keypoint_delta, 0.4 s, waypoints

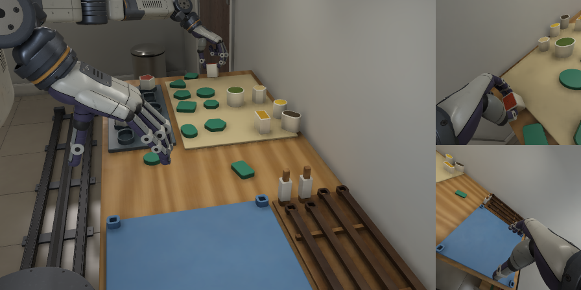R -136 309 499, 0 100 0, 98 0 21, 96, tips 15 -12 123, 21 106 124, 4 106 125, -13 107 122, -28 104 102. L -22 535 1458, 5 97 -24, -99 8 10, 36, tips 15 -20 124, 24 -71 125, 6 -71 125, -10 -40 67, -22 -39 60. Base. Camera 582, 0 51 86, 100 1 0

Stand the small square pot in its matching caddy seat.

L500494501519499497480502501t504458484i498521494m499520493r500500495l501500497 B500500500
